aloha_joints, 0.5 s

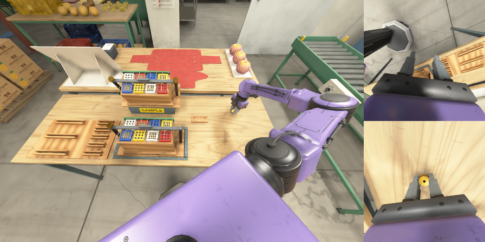R joints 59 94 93 87 -66 -73 -66, 373 -603 11, 0 1 -100, -98 19 0, 25. L joints 131 98 82 131 1 -163 41, 312 381 322, 0 0 -100, 94 35 0, 45. Torso joints 770. Base. Head -31 57. Camera 111 -36 665, 47 -28 -83, -51 -86 0
[2.286, 1.712, 1.428, 2.283, 0.025, -2.837, 0.723, 0.48, 1.028, 1.633, 1.629, 1.520, -1.144, -1.279, -1.159, 0.27, 0.770, 0.000, 0.000, 0.000, -0.536, 0.987]

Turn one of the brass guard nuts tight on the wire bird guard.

[2.269, 1.345, 1.274, 2.181, -0.410, -2.254, 0.684, 0.49, 1.032, 1.777, 1.826, 1.843, -1.099, -1.513, -1.045, 0.00, 0.770, 0.000, 0.000, 0.000, -0.535, 0.987]
